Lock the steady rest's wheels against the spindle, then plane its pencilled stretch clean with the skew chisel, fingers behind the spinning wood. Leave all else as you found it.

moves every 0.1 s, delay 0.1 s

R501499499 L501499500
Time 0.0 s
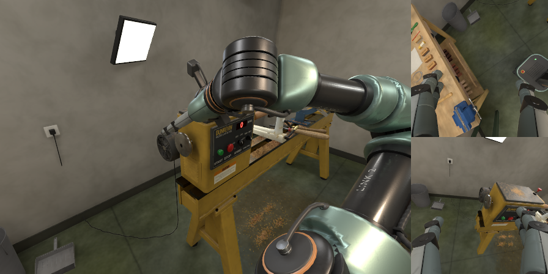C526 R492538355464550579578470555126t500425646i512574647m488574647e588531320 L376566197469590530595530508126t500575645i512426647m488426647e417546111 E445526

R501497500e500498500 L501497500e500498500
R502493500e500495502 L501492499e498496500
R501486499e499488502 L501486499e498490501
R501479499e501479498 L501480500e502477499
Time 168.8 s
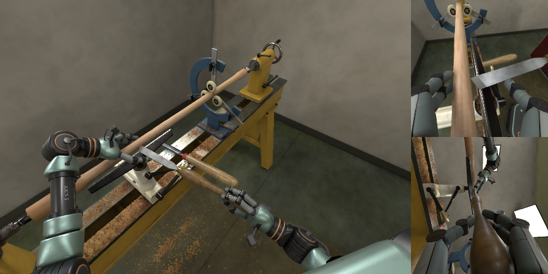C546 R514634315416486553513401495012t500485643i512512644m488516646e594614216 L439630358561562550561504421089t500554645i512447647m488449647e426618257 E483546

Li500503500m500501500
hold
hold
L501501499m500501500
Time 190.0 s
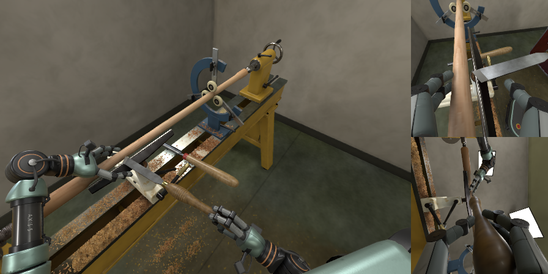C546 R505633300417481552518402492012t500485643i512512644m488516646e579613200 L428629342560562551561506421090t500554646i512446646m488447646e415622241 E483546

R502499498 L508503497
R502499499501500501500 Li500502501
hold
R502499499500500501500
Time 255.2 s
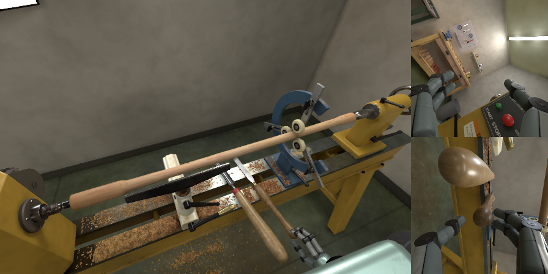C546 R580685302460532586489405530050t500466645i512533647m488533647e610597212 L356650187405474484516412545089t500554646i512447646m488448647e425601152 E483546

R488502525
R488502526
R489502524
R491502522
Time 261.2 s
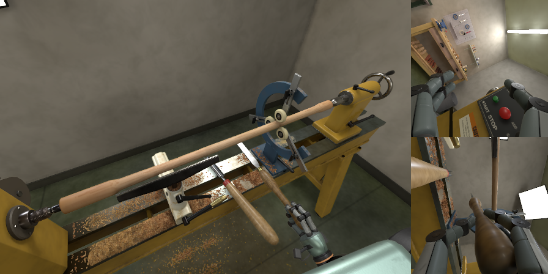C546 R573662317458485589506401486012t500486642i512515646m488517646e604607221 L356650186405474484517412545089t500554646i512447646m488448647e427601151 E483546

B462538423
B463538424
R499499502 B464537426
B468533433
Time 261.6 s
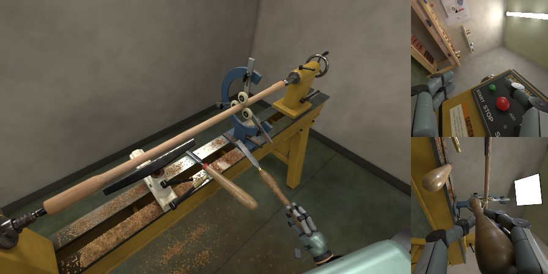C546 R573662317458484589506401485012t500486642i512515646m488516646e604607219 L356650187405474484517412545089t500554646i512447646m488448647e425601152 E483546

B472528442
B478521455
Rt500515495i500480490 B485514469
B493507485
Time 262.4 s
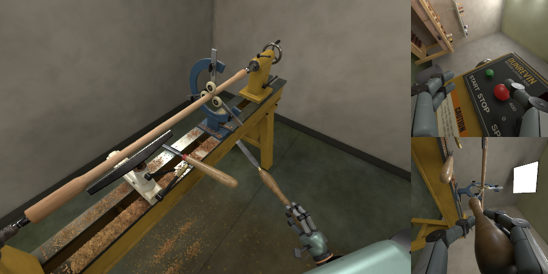C546 R573662317458484589506401485012t500486642i512515646m488516646e604607218 L356650187405474485516412545089t500554646i512447646m488448647e425601151 E483546

hold
hold
hold
hold
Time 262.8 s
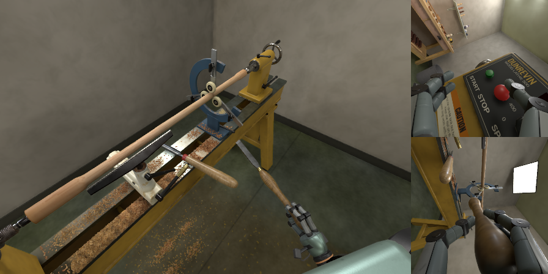C546 R573662317458484589506401485012t500486642i512514646m488516646e604607219 L356650187405474484516412545089t500554646i512447646m488448647e425601152 E483546

hold
R491496497502498502500 L492499495
R482492493503495503500 L483499487
R475488490503493503500t500515495m500478488 L471500480
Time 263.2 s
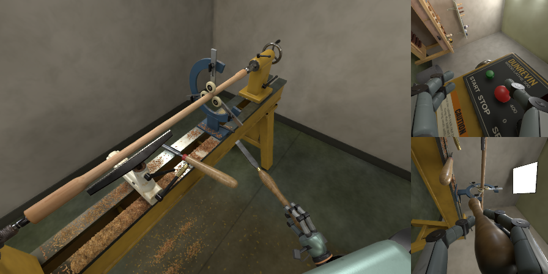C546 R571661316457483589508401485012t500486642i512514646m488516646e603607217 L354650185405474485517412545089t500554646i512447646m488448647e424600151 E483546

R472487489504492503500 L464500477
R471486489504492504500 L465500484
R472486490504492504500 L475500495
R473486490503492504500 L487500501
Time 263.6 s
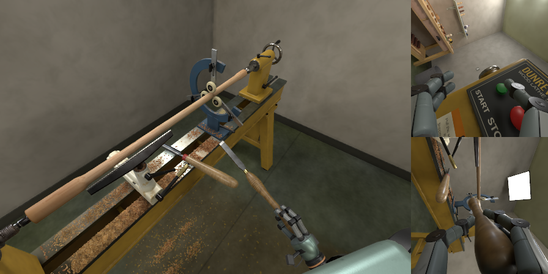C546 R560656312448479583513402483012t500485643i512514645m488516646e602607215 L341650178405474485517412545089t500554646i512447646m488448647e414596152 E483546

R474486489503491503500
R474486489503491503500
R474485489503492504500
R473485489503492504500 L500500500499500500500
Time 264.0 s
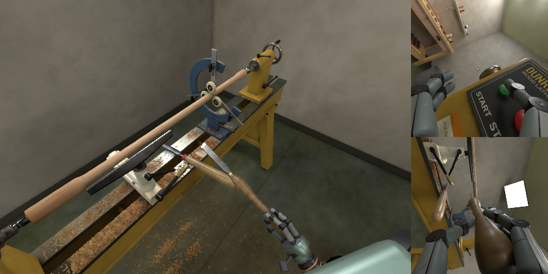C546 R547650306439475575519403484013t500485643i512514645m488516646e599607210 L339650178405474485517412545089t500554646i512447646m488448647e411596153 E483546

R473484488503492504500
R474485489503492503500
R475484489503492503500
R475484489503492503500
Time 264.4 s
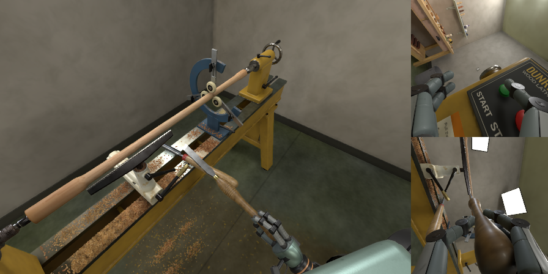C546 R537645302433472569523404484013t500485643i512514645m488516646e597607208 L339650178405474485517413546089t500554646i512447646m488448647e412596153 E483546

R475483489503492504500
R475483489503492504500
R474482490503492503500
R474483490503492502500
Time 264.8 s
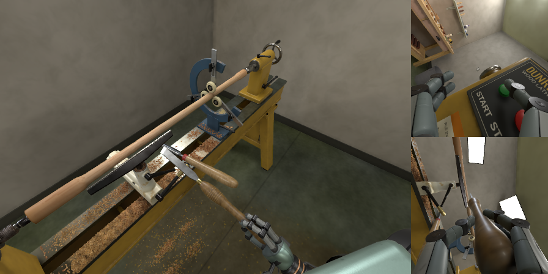C546 R526638297427469560528405485013t500485643i512514645m488516646e592607204 L339650178405474485517413546089t500554646i512447646m488448647e412596153 E483546

R474484492502493502500
R472486494501493501500
R471488498500493500500
R474493505499495499500
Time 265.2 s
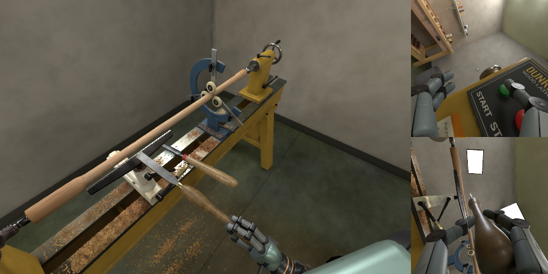C546 R513632293420469552529405488012t500485643i512514645m488516646e584609200 L339650178405474485517413546089t500554646i512447646m488448647e412596153 E483546

R477498510499497498500t500514496m500478488
R481502512499498497500
R486504512498499497500
R492503509498500498500
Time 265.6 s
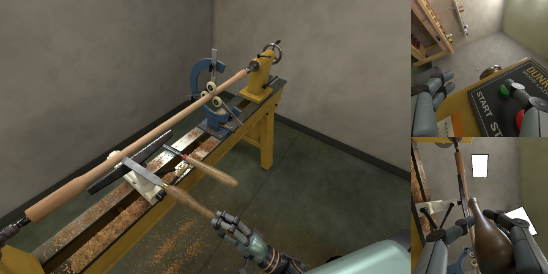C546 R505632297417474550525403491013t500485643i512513645m488515646e578612200 L339650178405474485516413546089t500554646i512447646m488448647e412596153 E483546

R497502505499500499500
R500501502500500500500t500516494
R500500501500500500500
R500499500
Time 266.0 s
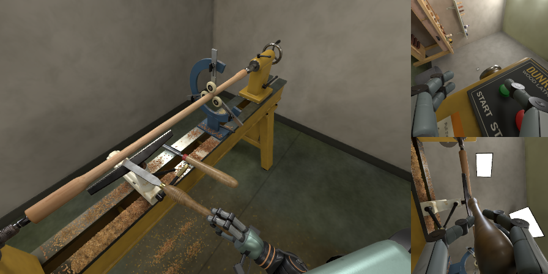C546 R504633299416479551521402494013t500484643i512513645m488515646e576613201 L339650178405474485517413546089t500554646i512447646m488448647e412596153 E483546

R501500500500500501500
R501501500500500500500
R501501501499500500500
R500500501499500500500
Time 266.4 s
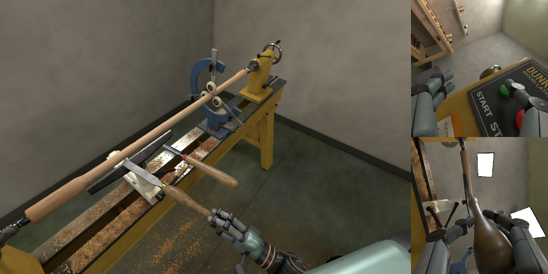C546 R504634298416480551520402495013t500484643i512513645m488515645e577613201 L339650178405474485517413546089t500554646i512447646m488448647e412596153 E483546

hold
R501500501500500499500
R501500501499500499500
hold
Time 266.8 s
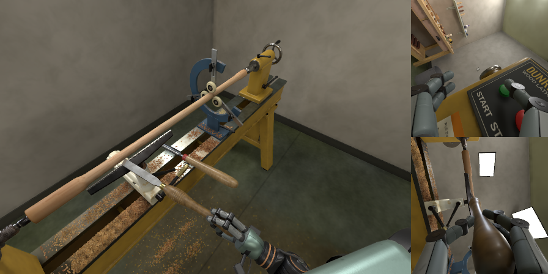C546 R504634299416483551518402496013t500484643i512513645m488515645e577612200 L339650178405474485517413546089t500554646i512447646m488448647e412596153 E483546

R500500500499500500500
R500501500500500499500
hold
hold
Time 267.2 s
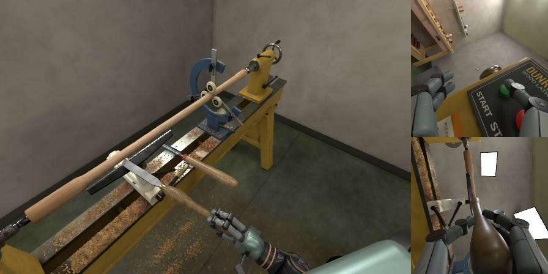C546 R504635298415485551516401497013t500484644i512513645m488515645e577612200 L339650178405474485517413546089t500554646i512447646m488448647e412596153 E483546

hold
hold
hold
R501499502 L500499503
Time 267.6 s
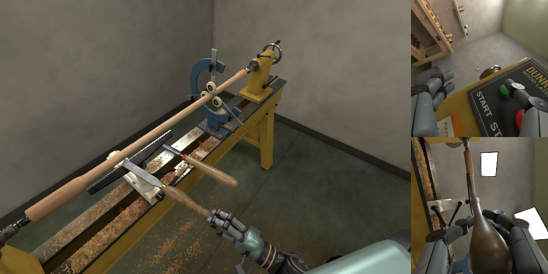C546 R504635298415485551516401497013t500484644i512513645m488515645e577612200 L339650178405474485517413546089t500554646i512447646m488448647e412596153 E483546

R502500502
R501500502
L501499501
hold
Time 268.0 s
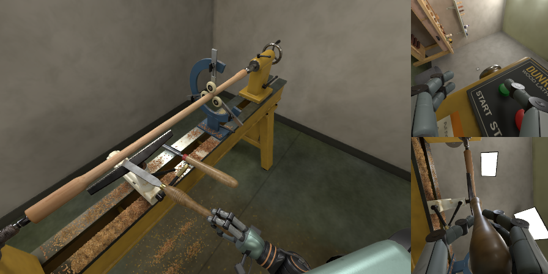C546 R504635299415485551516401497013t500484644i512513645m488515645e578612200 L339650179405474485517413546089t500554646i512447646m488448647e412596153 E483546

L500499501
L495499506
L488499511
L486499513
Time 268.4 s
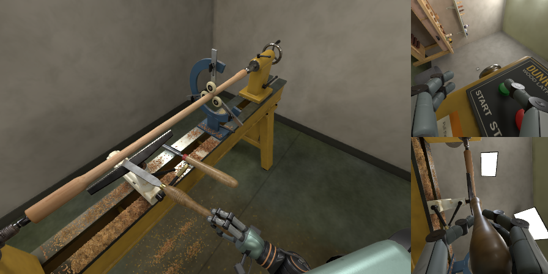C546 R504635299415485551516401497013t500484644i512513645m488515645e578612201 L338650180405474485517413546089t500554646i512447646m488448647e411596154 E483546

L487499512
L490499510
L490499511
L490499510t500501500
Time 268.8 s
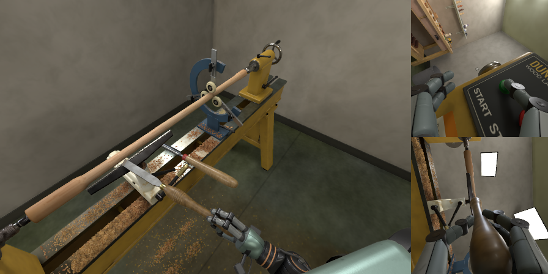C546 R504635299415484551516401497013t500484644i512513645m488515645e577612201 L333650184405473484518413545088t500553645i512447646m488448647e408598157 E483546

hold
Lt500503500
hold
Lt500504501
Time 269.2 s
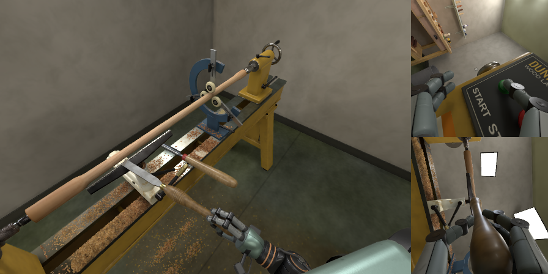C546 R503635299415484551516401497013t500484644i512513645m488515645e577612202 L332650185405472484519412544088t500552645i512447646m488448647e407599158 E483546

hold
Lt500505501
L498500502
L506500496t500506500
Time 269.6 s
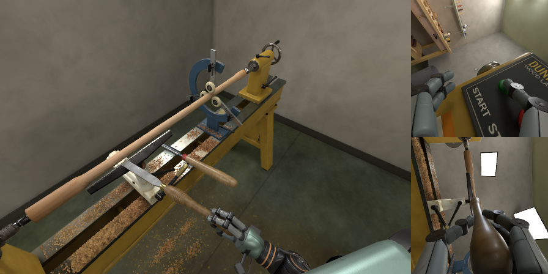C546 R503635299415484551516401497013t500484644i512513645m488515645e576612202 L332650185405472485519412544087t500552646i512447646m488448647e407599158 E483546

L519499497496502497500t500506500
L531497503495505498500
L541494514493509500500t500499500
L543492526492513501500t500497500
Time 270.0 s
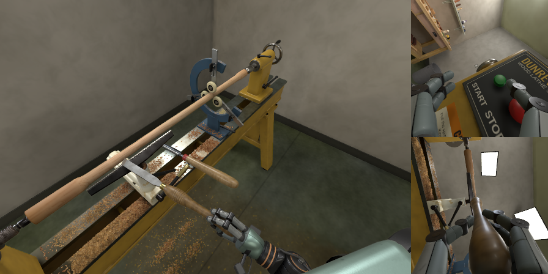C546 R504635299415485551516401497013t500484644i512513645m488515645e579612200 L343650184404474491519414547093t500557646i512447646m488448647e414597152 E483546

L542491535491515501500
R501499501 L540491540490516501500
L536492542490515502500
L535492543490515502500
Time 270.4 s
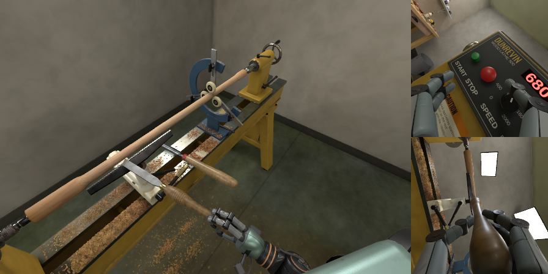C546 R504635299415485551516401497013t500484644i512513645m488515645e578612201 L359646199405473514530421553090t500555646i512447646m488448647e424596149 E483546

L536491544490515502500
L535490543491515502500
L534490544491515502500
L533490544491515503500
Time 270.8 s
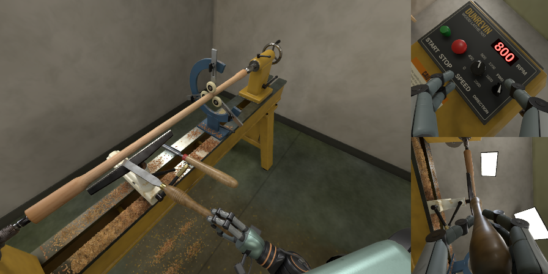C546 R504635299415485551516401497013t500484644i512513645m488515645e578612200 L374643217410473536543429555090t500555646i512447646m488448647e436597147 E483546

L533489545490515503500
L532489545490515503500
L530488545490515503500
L530488546490515504500
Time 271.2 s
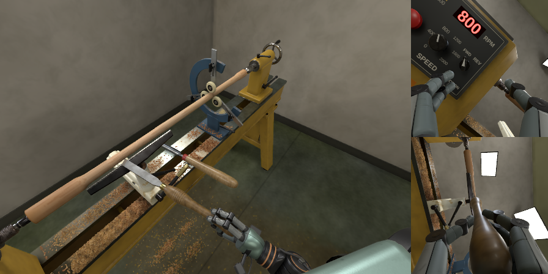C546 R504635299415485551516401497013t500484644i512513645m488515645e578612200 L389638238422477558559440554090t500555646i512447646m488448647e447597147 E483546

L529487547490516504500
L528486547490516504500
L525486547490516504500
L524485549489516505500
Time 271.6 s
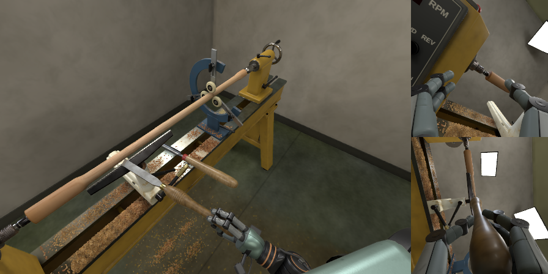C546 R504635299415485551516401497013t500484644i512513645m488515645e578612200 L400632257437482576572451548090t500555646i512447646m488448647e454598149 E483546

L521485549489516506500
L518485549490516506500
L517485549490516506500
L516485549490517506500
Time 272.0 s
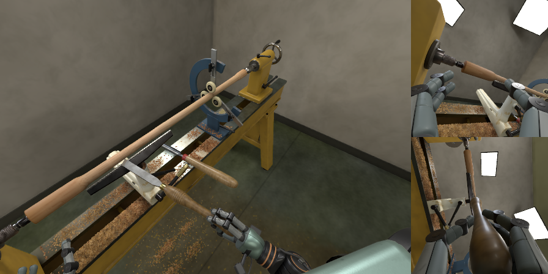C546 R504635299415485551516401497013t500484644i512513645m488515645e578612200 L408627275454488588584462539090t500555646i512447646m488448647e454602152 E483546

L517485548490517507500
L517484548491517507500
L516485544492517507500
L517485542492517508500
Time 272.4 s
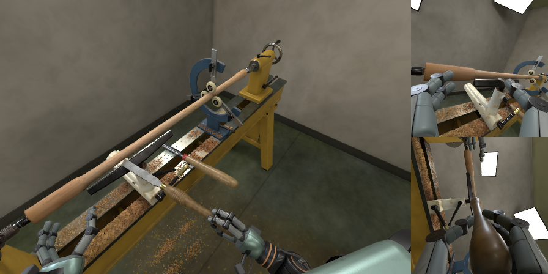C546 R504635299415485551516401497013t500484644i512513645m488515645e578612200 L416620296479498598595477520090t500555646i512447646m488448647e445614162 E483546

L516486542492517508500
L515487540492516508500
L512490538491516508500
L510491537491516508500
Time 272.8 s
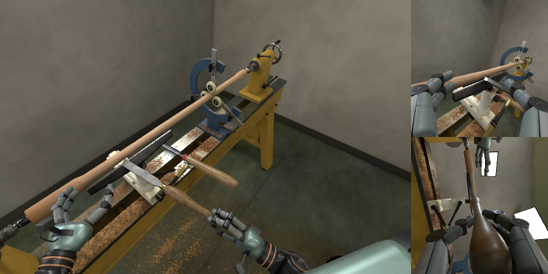C546 R504635299415485551516401497013t500484644i512513645m488515645e578612200 L422615311499506600599488502090t500555646i512447646m488448647e438622173 E483546

L508493535490516508500
L508493532491515508500
L507494530491515508500
L505495528491516508500
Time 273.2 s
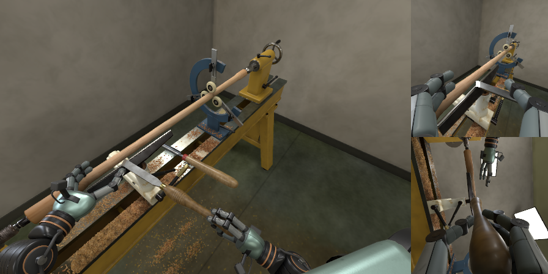C546 R504635299415485551516401497013t500484644i512513645m488515645e578612200 L427613325519520596598498481090t500555646i512447646m488448647e427629193 E483546

Rt500517493i500484491 L503495527491516508500
L501496525491516507500
L500496523491516507500
L499496521490516508500
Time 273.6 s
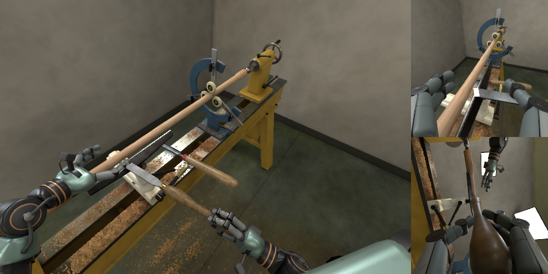C546 R504635299415485551516401497013t500484644i512513645m488515645e578612200 L428611337539537584590505456090t500555646i512447646m488448647e416628220 E483546

L497497519491516507500
L496498517491516507500
L494500514491516506500
L494502512491516506500
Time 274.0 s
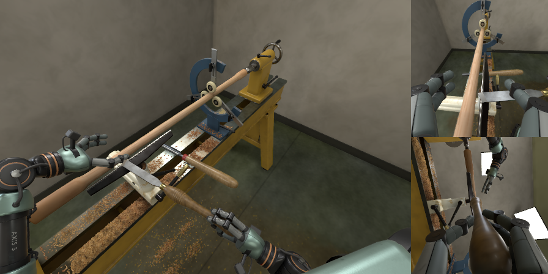C546 R504635299415485551516401497013t500484644i512513644m488515645e578612200 L427611344551550570578507438090t500555646i512447646m488448647e412624234 E483546

L492506509492515506500
L492509505493514505500
L494516500495510503500
L497522497497506502500
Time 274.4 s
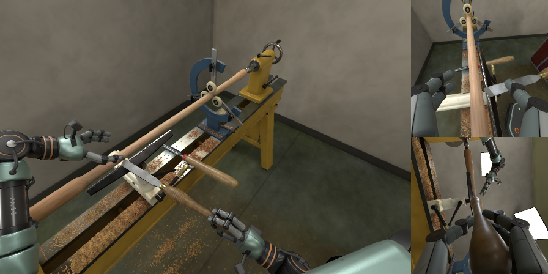C546 R504635298415485551516401497013t500484644i512513644m488515645e578612199 L424615347560560552563504422090t500555646i512447646m488448647e409617248 E483546

L499525494
L501524493
L503522493
L505517494
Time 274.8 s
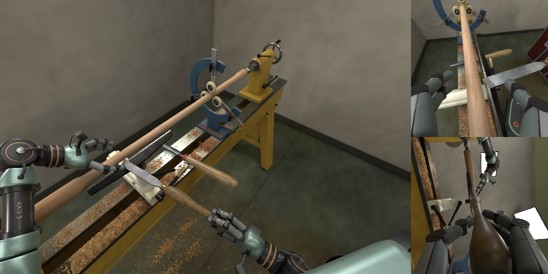C546 R504635298415485551516401497013t500484644i512513644m488515645e578612200 L424626345561562549560503420090t500555646i512447646m488448647e411619246 E483546

L507511494
L509505495
R500499499 L510503495
L510501495
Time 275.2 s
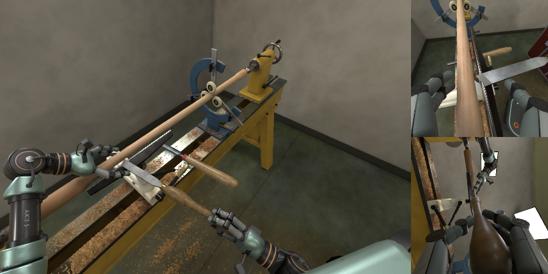C546 R504635298415485551516401497013t500484644i512513644m488515645e578612200 L426630343561562549560504420090t500555646i512447646m488448647e413621244 E483546

L507500496
hold
L501501498
Li500502501
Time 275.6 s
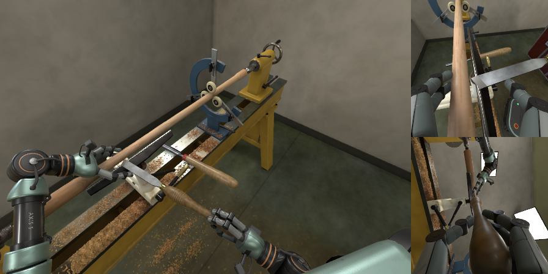C546 R504635298415485551516401497013t500484644i512513644m488515645e578612200 L428630342561562550560504420092t500555646i512445646m488445647e414622243 E483546

Li500503501m500503500
hold
R501498498 Li500504501m500504500
R501498497
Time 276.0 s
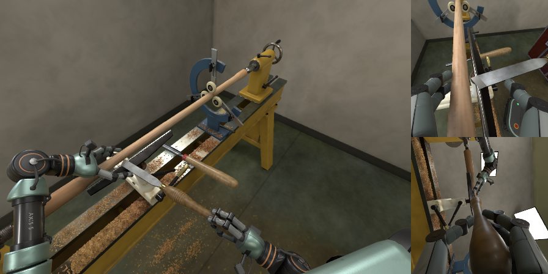C546 R504635298415485551516401497013t500484644i512513644m488515645e578612200 L428630342561562550560504420092t500554646i512445647m488445646e414622242 E483546

Li500505500
Lm500504500
Lm500505500
Lm500505501
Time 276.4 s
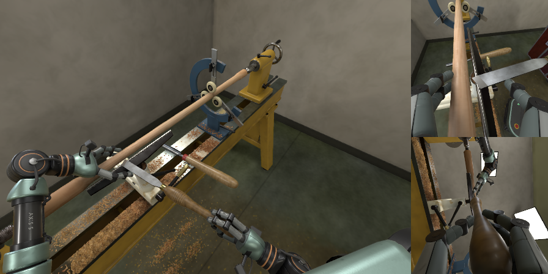C546 R504635298415485551516401497013t500484644i512513644m488515645e578612199 L428630342561562550560505420091t500554646i512447646m488445646e414622243 E483546

Li500504501
R499499501 L502502499m500506501
R499499502
R498499503i500484492 L503502499
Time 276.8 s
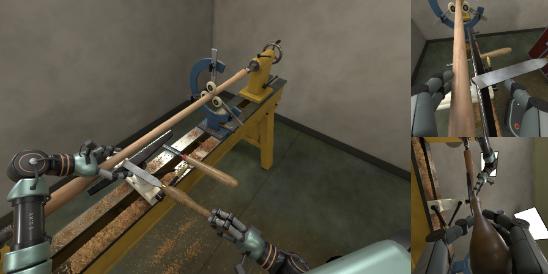C546 R504635298415485551516401497013t500484644i512513644m488515645e578612199 L429630343561562550560505420091t500555646i512447646m488446646e415622243 E483546

R498499503 Lm500506501
L502502499m500506501
Lm500507501
R500498501
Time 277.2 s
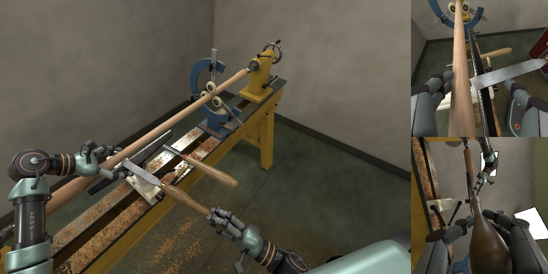C546 R503635299415485551516401497012t500484644i512513644m488515645e577613200 L429630343561562550560505420091t500555646i512447647m488446647e415622243 E483546

L502502498
hold
R500499500 L502502499
Lm500508500
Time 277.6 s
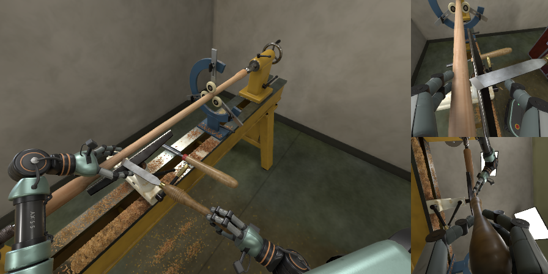C546 R503635300415485551516401497012t500484644i512513644m488515645e577613201 L429630343561562550560505420091t500555646i512447647m488446647e415622243 E483546

hold
L503502498t500499499
R500499500
hold
